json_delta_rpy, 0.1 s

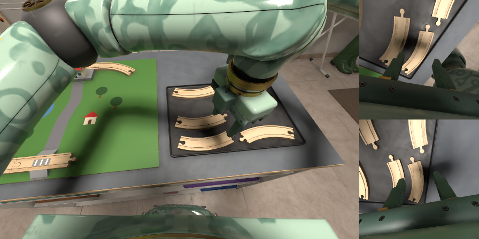R 580 -176 935, -1 0 -100, 92 40 -1, 56. L 372 -106 934, 0 0 -100, -92 -40 0, 56. Base. Camera 200 0 1216, 53 1 -85, 1 -100 0

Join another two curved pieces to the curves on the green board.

{"base": {"forward": 0.1, "left": -2.7, "turn_left": -0.2}}
